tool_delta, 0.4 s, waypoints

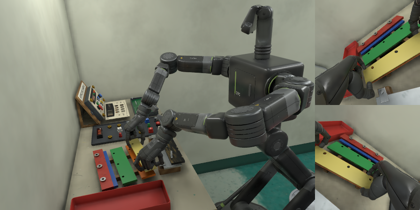R -138 578 946, 6 99 -15, -93 0 -37, 27, tips 15 19 124, 15 77 126, 6 45 63, -10 42 56, -22 41 51. L -68 587 764, 1 100 0, 93 -1 37, 27, tips 16 -19 107, 16 -76 108, 6 -45 62, -10 -43 56, -22 -42 51. Base. Camera 637, -3 38 92, 100 7 0

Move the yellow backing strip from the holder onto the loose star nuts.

R499500502500500501486t501508499i501491499m500500500r500499501l501500500 L500500502501500501485t500495499i500506498m500500501r500500500l500500500 B501500500
